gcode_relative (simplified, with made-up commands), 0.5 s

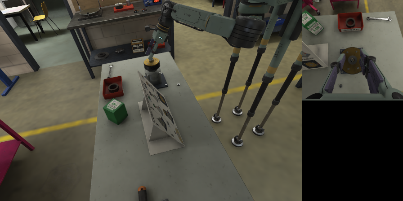R 737 -146 199, 48 -14 -87, -27 -96 0, 41. Base. Camera 984 651 638, -18 -70 -69, -93 35 -11

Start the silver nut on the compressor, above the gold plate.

G91 G1 X-32.1 Y27.3 Z15.5 A-1.6 B6.8 C14.5 S28.7
